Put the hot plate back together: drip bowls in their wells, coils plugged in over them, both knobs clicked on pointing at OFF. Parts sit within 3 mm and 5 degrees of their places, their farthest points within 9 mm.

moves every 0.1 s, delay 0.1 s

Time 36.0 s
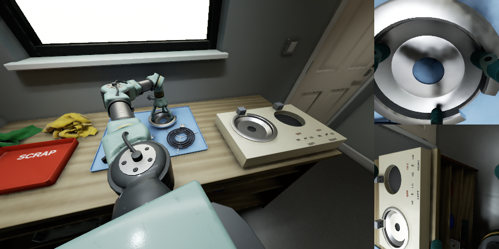C540 R672557291528575560470566431142t500418647i571541647m429541647e616534201 L459627425501600500494500600112t500554647i560465649m440466650e433558359 E564540

Lt500518497i520490492m478487490
Lt500517496i522487490
hold
hold
Lt500489502i491504501m506504500
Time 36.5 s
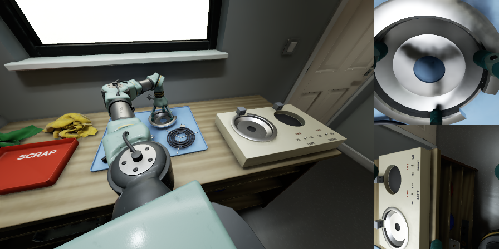C540 R672557292528575560470566431142t500418647i571541647m429541647e616534201 L459627425501600500494500600117t500556645i563464649m439464649e433558360 E564540

Li491505501
hold
Lt500495500i495503500
hold
hold
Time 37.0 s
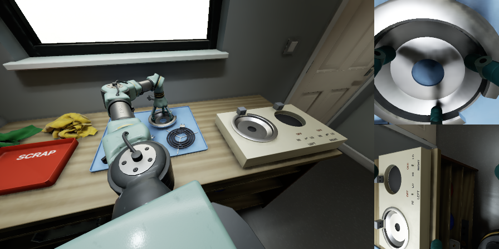C540 R672557291528575560470566431142t500418647i571541647m429541647e616534200 L459628425501600500494500600098t500545647i554469649m445468649e433558358 E564540

hold
hold
hold
hold
L500499496498500500500
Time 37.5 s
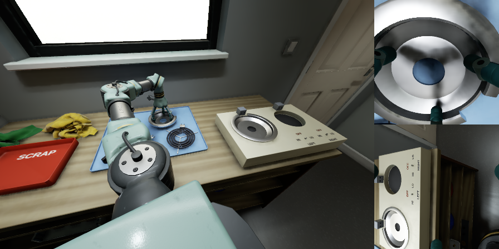C540 R672557291528575560470566431142t500418647i571541647m429541647e616534200 L459628425501600501494499600098t500545646i553469649m445468649e433558359 E564540

L501499492497500501500
L501499490496500501500
L501499490496500500500
L500499493497500500500m501501500
Lm502502499
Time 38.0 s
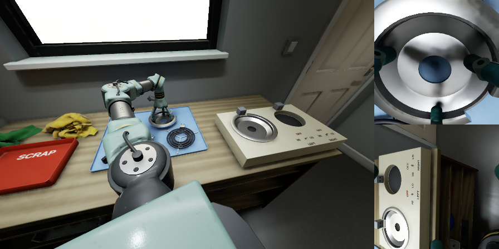C540 R672557291528575560470566431142t500418647i571541647m429541647e616534200 L459628422500600496494505600097t500545646i553469649m445468649e433558359 E564540

Lm503502499
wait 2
Lt500512501i508495498m491494498
Lt500519500i510494497m488493498
Lt500518500i511493497m489493498
Lt500514500i513493497m487494498
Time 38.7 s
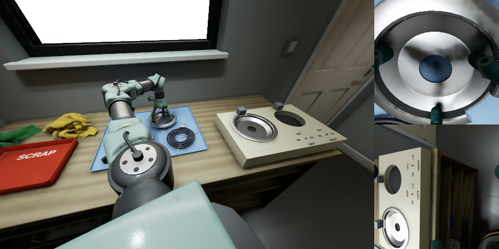C540 R672557291528575560470566431142t500418647i571541647m429541647e616534200 L459628421500600495494505600108t500555647i557466648m444467648e434558359 E564540

Lt500516498i515493495m485493496
Lt500520496i517492494m482491494
Lt500523494i520490492m479490492
Lt500524494i522489491m477489491
Lt500522494i522488491
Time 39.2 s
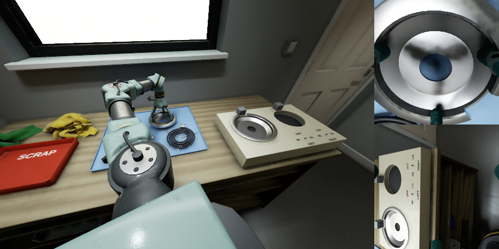C540 R672557292528575560470566431142t500418647i571541647m429541647e616534201 L459627422500600495494505600116t500562646i560466648m442466648e434558360 E564540

hold
hold
L499500498
L499497498
L499492498
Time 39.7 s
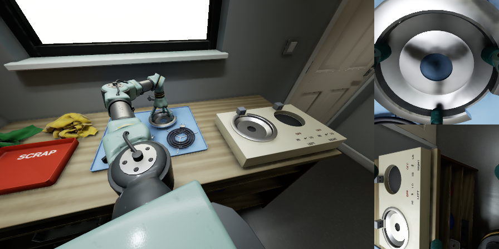C540 R672557292528575560470566431142t500418647i571541647m429541647e616534201 L459627422500600496494504600118t500565644i560467648m442467648e433558359 E564540

L499487498499500500500
L499480498
L500477497
L500476497
L499479498
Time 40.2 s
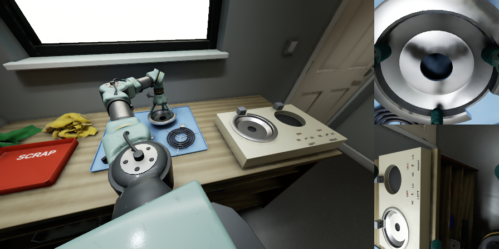C540 R672557291528575560470566431142t500418647i571541647m429541647e617534200 L459621421500600495494505600118t500565644i560467648m442467648e433557358 E564540

L499484499
L500490499
L500494499
hold
hold
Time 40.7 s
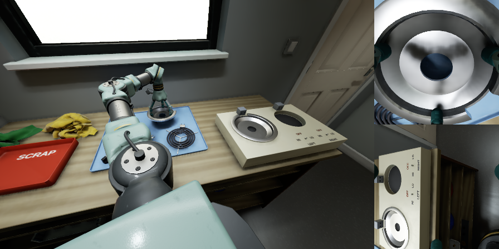C540 R672557291528575560470566431142t500418647i571541647m429541647e616534200 L459616421500600494494506600118t500565644i560467648m442467648e433556358 E564540

hold
B501499501
B506497503
B512494507
B519490511
B525487515
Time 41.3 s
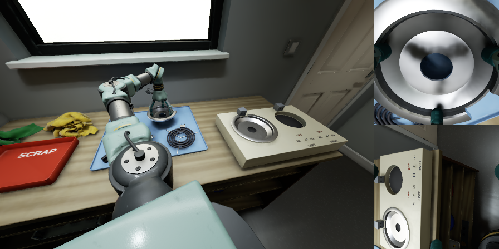C540 R673556291529575560470566431142t500418647i571541647m429541647e617534200 L460616421500600494494506600118t500565644i560467648m442467648e434556359 E564540

B531484519
B537481522
B541478525
B545477527
B549475529
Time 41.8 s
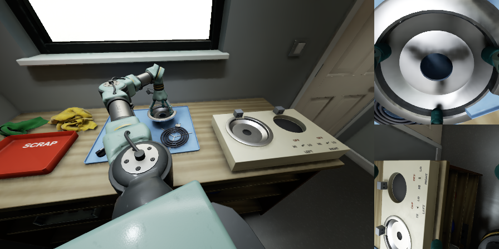C540 R673557291528575560470566431142t500418647i571541647m429541647e614534200 L460616421500600494494506600118t500565644i560467648m442467648e432555359 E564540

B552474531
B554473532
B555472533
B556472533
B556472533
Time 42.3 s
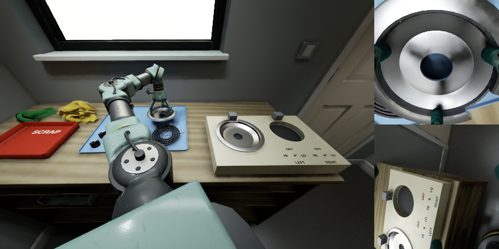C540 R672557291528575560470566431142t500418647i571541647m429541647e613534199 L460616422500600494494506600118t500565644i560467648m442467648e431556360 E564540

B554473532
B552473531
B550475530
B547476528
L499498498 B542478526
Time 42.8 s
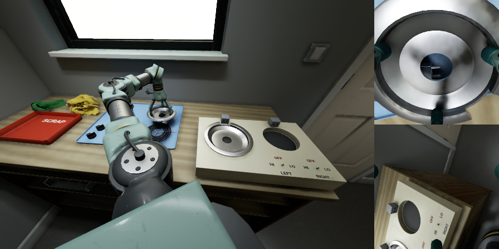C540 R672557291528575560470566431142t500418647i571541647m429541647e613534199 L459616422500600495494505600118t500565644i560467648m442467648e431556359 E564540

B538481523
B533484519
B527486516
B520489513
B514492509
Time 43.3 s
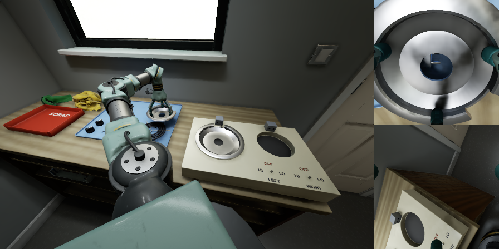C540 R671557291528575560470566431142t500418647i571541647m429541647e614533199 L458616421500600494494506600118t500565644i560467648m442467648e431555358 E564540

B508496504
hold
hold
hold
hold
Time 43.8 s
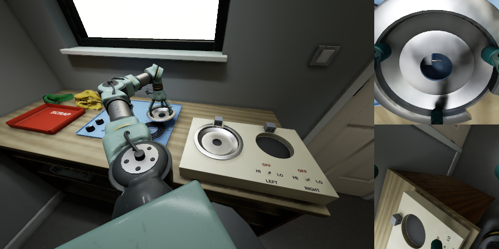C540 R672557291528575560470566431142t500418647i571541647m429541647e617533200 L459616421500600495494506600118t500565644i560467648m442467648e432555358 E564540

hold
hold
hold
hold
hold
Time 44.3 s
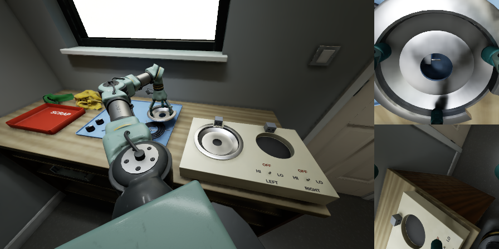C540 R672557291528575560470566431142t500418647i571541647m429541647e616534200 L459616421500600494494506600118t500565644i560467648m442467648e432555358 E564540

R495498496 L499494498
R493499493500499500500 L500489498
R491499489 L501482498
R489499486500498500500 L501476497
R486498483501497500500 L504468496500499500500
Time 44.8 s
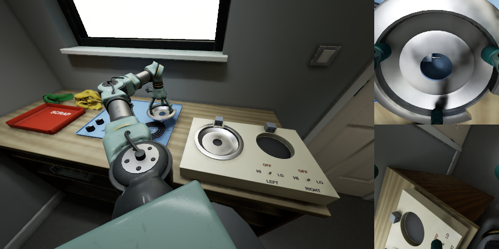C540 R670557289528575560471566431142t500418647i571541647m429541647e617534197 L460612421500600495494505600118t500565644i560467648m442467648e433555358 E564540

R482498481501497500500 L509463493500498500500
R478498477501495501500 L518462489500497500500
R474498474500494501500 L526465485500496500500
R473498472500493501500 L534471481500494500500
R472498471501493501500 L539477479500494500500
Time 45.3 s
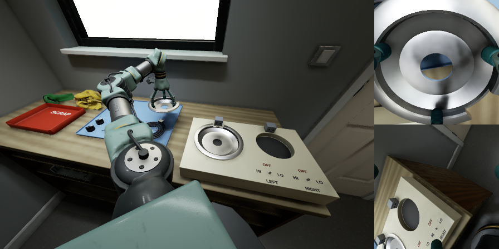C540 R661557280523575562476566429142t500418647i571541647m429541647e618535184 L467596418500600495490505599118t500565644i560467648m442467648e434552359 E564540

R472498471501493501500 L542483478500494500500
R473498472501493501500 L543488477500494500500
R475498475500494500500 L544492476500493500500
R478498479500495500500 L544494476500492500500
R482498482500496500500 L544496477500492499500
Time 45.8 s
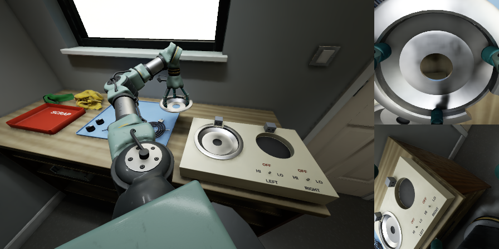C540 R648556268516574565483567428142t500418647i571541647m429541647e617537168 L487591408500600495479505598118t500565644i560467648m442467648e439552362 E564540

R486498485 L544497477500492499500
R489498488500498501500 L544498477500492499500
R491498491 L544498477500492500500
R494499494 L544498476500491500500
L544498476500491500500
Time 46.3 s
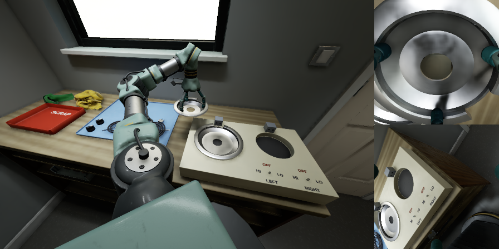C540 R643556263514574566485567427142t500418647i571541647m429541647e616538161 L508590398501600496467505594118t500565644i560467648m442467648e448554366 E564540

R499499498 L544498476500491500500
L544498477500491499500
Re501501503 L544498477500491499500e536502508
L543498476500491499500e537500507
Re501501503 L544498476500491500500e539497506
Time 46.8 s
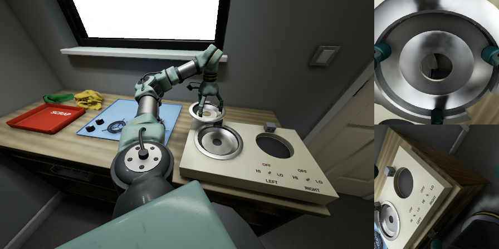C540 R642556263513574565485567427142t500418647i571541647m429541647e616538161 L529590388502600496453505588118t500565644i560467648m442467648e462556371 E564540

L544498476500491500500e540497504
L544498476500491500500e542497503
L544497477500491500500e543498501
L544497476500492499500e542497499
L544498477500492499500e544497498
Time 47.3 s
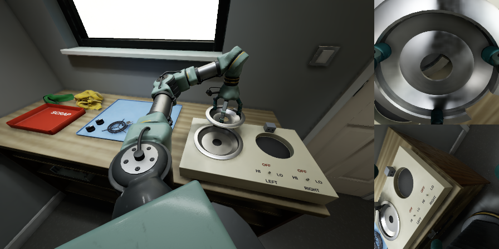C540 R642556263513574565485567427142t500418647i571541647m429541647e616538161 L549590378502600496440504580118t500565644i560467648m442467648e479555373 E564540

L543498476500492500500e544498496
L544497477500492500500e546495493
L543499476500492500500e544495492
L543500476501492500500e546497489
L544496477501493499500e547494487
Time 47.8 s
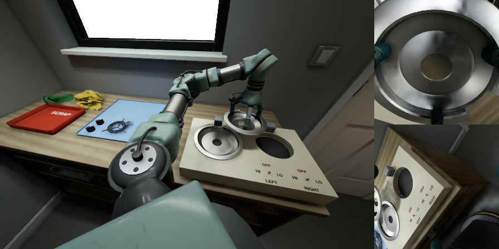C540 R642557263513575565485567427142t500418647i571541647m429541647e615538161 L570591368502600496431504572118t500565644i560467648m442467648e499553371 E564540

L543499477500493499500e546499485
L543497477500494499500
L543497477500494500500
L541499478500495500500
L537498480500495500500e538492478
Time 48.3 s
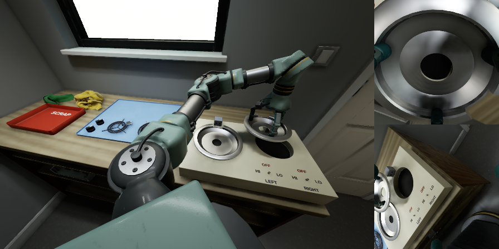C540 R642556263513574566485567427142t500418647i571541647m429541647e615538161 L591590358503600497423504564118t500565644i560467648m442467648e519551364 E564540

L531498483e531492480
L524497486501497499500e528496482
L517497490e522500485
L511499493e515500489
hold
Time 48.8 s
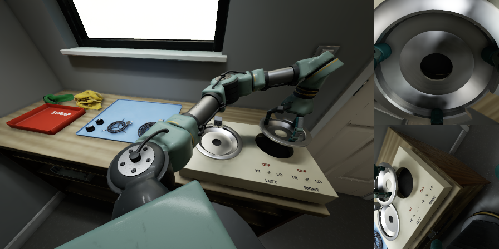C540 R642556263513574566485567427142t500418647i571541647m429541647e615537161 L604589351503600498420504560118t500565644i560467648m442467648e532548356 E564540

hold
hold
hold
L499498499
L499498499
hold
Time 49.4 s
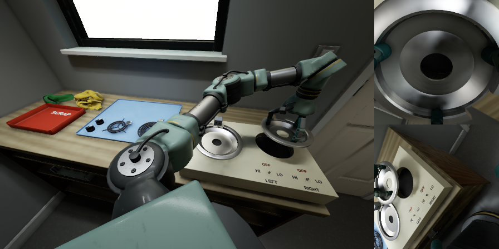C540 R642556263513574566485567427142t500418647i571541647m429541647e615538161 L605590351504600498420504560118t500565644i560467648m442467648e534548355 E564540

hold
R498499500 L497498500
R498499501
hold
hold
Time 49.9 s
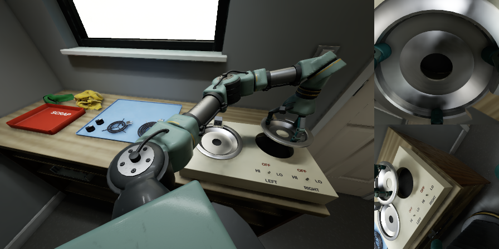C540 R642556263513574566485567427142t500418647i571541647m429541647e615538161 L605590351504600498420504560118t500565644i560467648m442467648e533548355 E564540

hold
L498503500
R498498499 L498510500
L497521501
L497530501499500500500
L497535502
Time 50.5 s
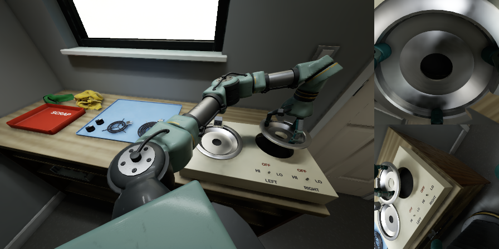C540 R642556263513574566485567427142t500418647i571541647m429541647e615538161 L604593351504600498420504560118t500565644i560467648m442467648e533551356 E564540

L497535502
L498528501
L498520500
L499513500
L499511500
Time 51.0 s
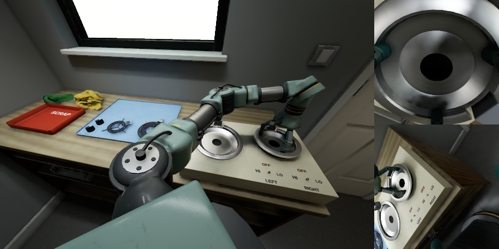C540 R642556263513574566485567427142t500418647i571541647m429541647e615538161 L604608352503600497420505560118t500565644i560467648m442467648e532561357 E564540

L499509500
L499508499
L499504499
hold
hold
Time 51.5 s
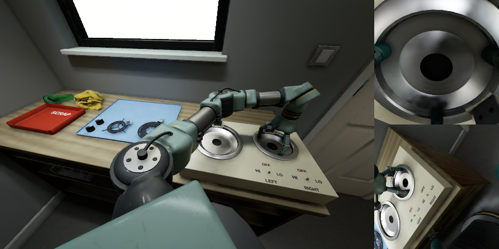C540 R642556263513574566485567427142t500418647i571541647m429541647e615538161 L604613352504600497420505560118t500566644i560467648m441467648e531563357 E564540

L498499500t500499502i499499498m500499498
L498498500t500495502i493503498m507503498
Li492503499
Lt500496501i496501500m504502500
Li497501500m502501500
L499497499i499500500
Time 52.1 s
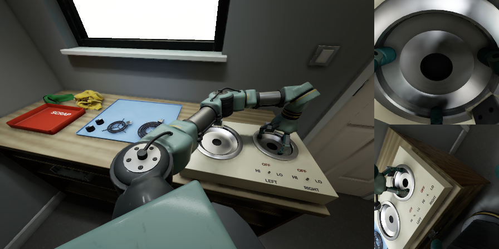C540 R642556263513574566485567427142t500418647i571541647m429541647e615538161 L604613353503600497420504560107t500561646i553469647m447469646e531563357 E564540

L499491499t500497501i492505501m509505501
L497483499t500481499i473516497m527516497
L490471501t500499500i501500500m499499500
L479462504500501500500
L460463508500502500500t500510500
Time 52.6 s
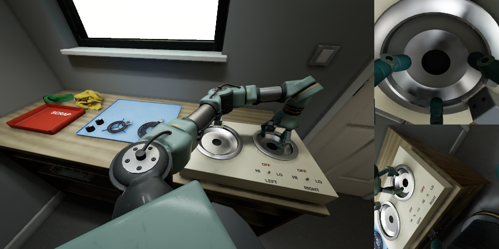C540 R642556263513574566485567427142t500418647i571541647m429541647e615538161 L602606353504600497420504560083t500553647i541477647m459476647e531560358 E564540

L442471512500503501500
L430483515500504501500
L426491516500504501500m499500500
L425497516500505500500
L426501516500505501500
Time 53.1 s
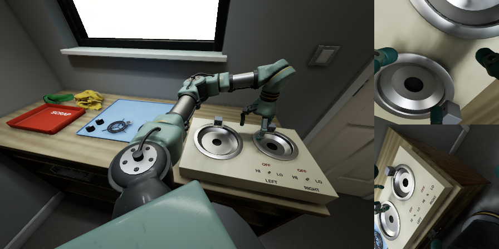C540 R642556263513574566485567427142t500418647i571541647m429541647e615538161 L575596359503600498424504564103t500560647i552471647m448470647e508554368 E564540

L426502515500506501500
L427503515500506501500
L426503515500506501500
L426503515500506501500
L426502515500506501500
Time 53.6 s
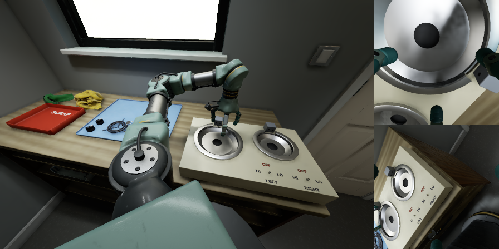C540 R642556263513574566485567427142t500418647i571541647m429541647e616538161 L541598367503600498430503571104t500560647i552471647m448470647e474555372 E564540

L427503515500507501500
L427503515501507501500
L427503514501507501500
L427502514501507501500
L427502514500507501500
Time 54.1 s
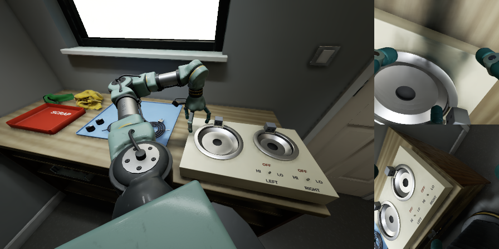C540 R642556263513574566485567427142t500418647i571541647m429541647e616538161 L507600374502600498438502579104t500560647i552471647m448470647e441554363 E564540

L427502515500507501500
L427503515501507500500
L427503515501507500500e457492460
L427503515501507501500e464492462
L427502515501507501500e470491464
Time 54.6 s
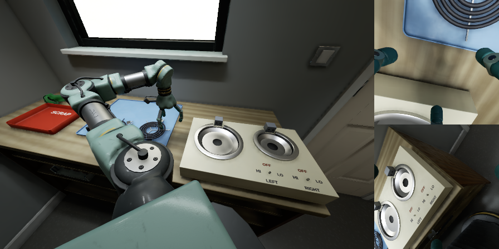C540 R643556263513574566485567427142t500418647i571541647m429541647e616538161 L473602382501600499447502585104t500560647i552471647m448470647e416550345 E564540

L427503515501507501500e476491468
L427502515501506501500e480492471
L427502515501506501500e484493475
L426503515501506500500
L426503515501506500500
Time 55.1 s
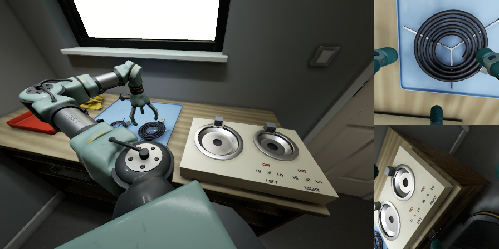C540 R643556263513574566485567427142t500418647i571541647m429541647e616538162 L439604389501600499456501590104t500560647i552471647m448470647e404547329 E564540

L427502515501506501500
L427502514501506501500e499497497
L427502514501505501500e503499506
L429503514501504501500e506503512
L435502513501504501500
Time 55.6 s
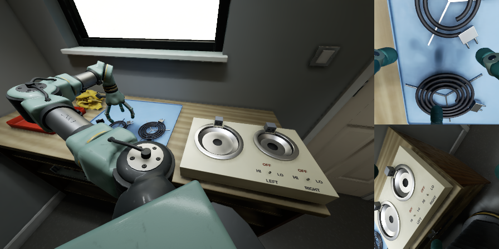C540 R643556263513574566485567427142t500418647i571541647m429541647e617538162 L405606397501600500464501593104t500560647i552471647m448470647e402544326 E564540

L444501511
L458501508501502501500
L472500505
L485499502500501501500
hold
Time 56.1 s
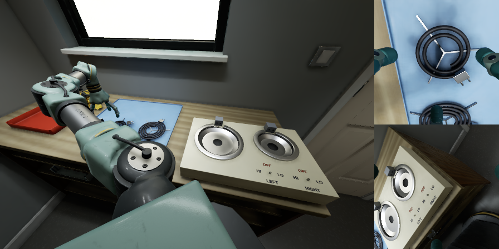C540 R643556263513574565485567427142t500418647i571541647m429541647e617538161 L385607401500600500468500595104t500560647i552471647m448470647e407546334 E564540

hold
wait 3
L500499499
L501499499
hold
hold
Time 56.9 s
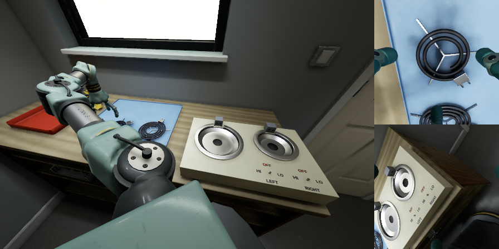C540 R643556263513574565485567427142t500418647i571541647m429541647e617538162 L384607401500600500468500595104t500560647i552471647m448470647e408546335 E564540

hold
L501502499t500504500i503498500m496498500
L503506499t500513500i511493500m489494500
L505513501t500515500i513492500m487492500
L507519502
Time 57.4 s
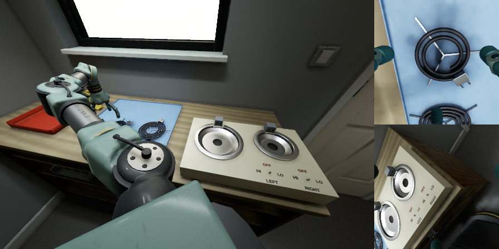C540 R643556263513574566485567427142t500418647i571541647m429541647e617538162 L385609402500600500468500595119t500568647i558467647m442467647e408547335 E564540

L508525503
L508529503
L507531502
L506531501
Re500499501 L504527500e502521503
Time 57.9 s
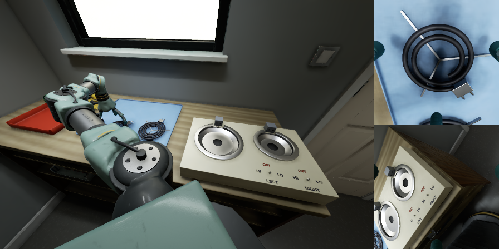C540 R643556263513574566485567427142t500418647i571541647m429541647e617538162 L388622403500600500468500595135t500576647i565462647m435462647e408553336 E564540

L503522500
L501515499
L500510498
L499504498
hold
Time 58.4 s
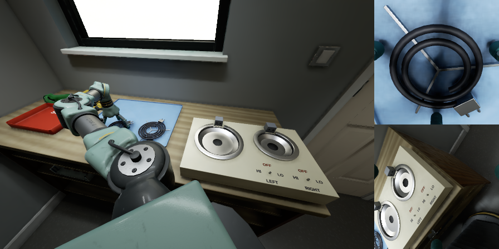C540 R643556263513574566485567427142t500418647i571541647m429541647e617538161 L389631404500600500468500595135t500576647i565462647m435462647e409560337 E564540

hold
hold
R496501500t500508500i493496500m507496500 L500500499t500494500i496502500m504502500
R493504502t500512500i490494500m510494500 L500501499
R489508504t500511500i490494500m510494500 Lm504502500
R487510506499500500500t500508499i491495499m509495499 L499499499t500498500i497502500m503502500
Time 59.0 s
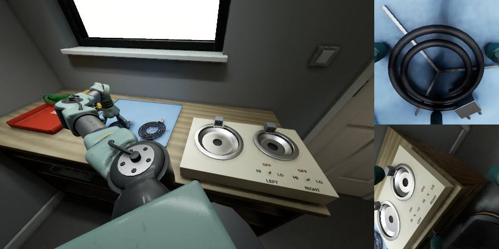C540 R642557264513574565485567427129t500428647i563536647m437536647e617538161 L389632404500600500468500595126t500570647i562464647m438464647e409561337 E564540

R483513508t500506500i491495500m509495500 Li497502500m503502500
R479516510498500500500t500505500i491495500m509495500 Lt500499500i497502500m503502500
R475520512497500501500t500506500i490494500m510494500 Lt500498500i497502500m503502500
R473522513497500501500t500507500i490494500m510494500 Lt500497500i497502500m504502500
R471524515497499501500t500508500i490494500m510494500 Lt500497500i496502500m504502500
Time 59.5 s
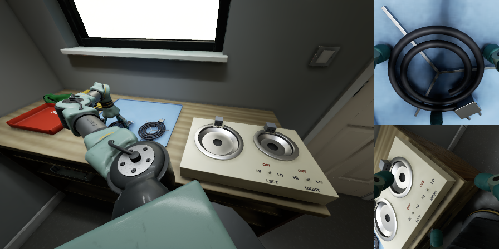C540 R633565269513577563484564425101t500438647i549528647m451528647e618540164 L389632404500600500468500595118t500568647i558467647m443467647e409561337 E564540

R470525515497499501500t500508500i490494500m510494500 Lt500501500i501499500m499500500
R470525515496500501500t500508500i490494500m510494500 Lt500487501i481511501m518511501
R470524515496500501500t500508500i490494500m510494500 Lt500470499i462522496m538522496
R470524515496500501500t500509500i489494500m511494500 Lt500457495i448530487m552530487
R470524515496500501500t500511500i489494500m511494500 L500497499m551529486
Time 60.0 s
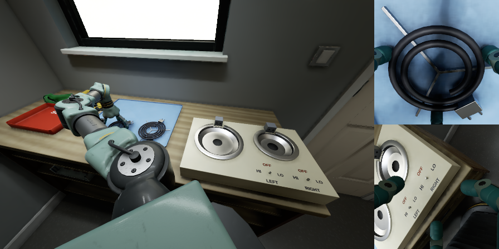C540 R619577277512580558484560421070t500450647i534520647m466520647e619542172 L389632404500600500468500595112t500565647i555468647m445469647e409561337 E564540

R470524515496500501500t500512500i489494500m511494500 L500491498i449530486
R471523514t500512500i489494500m511494500 L500483498
R473521512497500500500t500512500i489494500m511494500 L500469498i449531486
R476519510t500513500i495497500m505497500 L502456497500499499500
R480516509498500500500t500513500i496497500m504497500 L510443495500497499500
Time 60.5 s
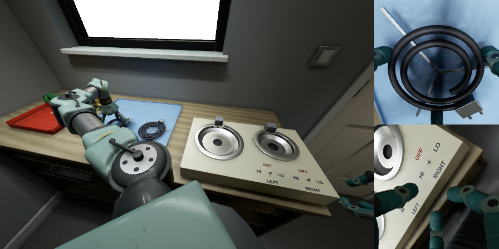C540 R606588283511584554483555418034t500468647i519511647m481511647e621545183 L390625404500600500468500595111t500564647i555468647m446469647e409558336 E564540

R484513507499500501500i498499499m502499499 L519437492500495499500e495466489
R488509505t500508497i487492494m513492494 L534440488500494500500e493467484
R491507503t500503500i499499500m501499500 L546448485500494500500
R494504501t500508496i490495495m510495495 L558462482500493500500
Rt500517492i483490488m517490488 L564473481500492499500
